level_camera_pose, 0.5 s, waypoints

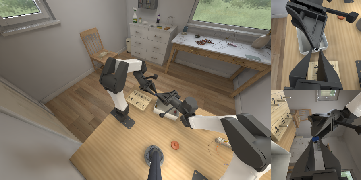R 149 492 374, -62 -4 78, -12 -98 -15, 18. L 134 490 388, 58 69 -42, -71 18 -68, 21. Camera 642, 0 76 65, 100 0 0
R537623344438496578488402485018 L533622347558569458429518432021

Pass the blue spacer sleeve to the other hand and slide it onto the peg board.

R537623344438496578488402485008 L533622347558569458429518432002
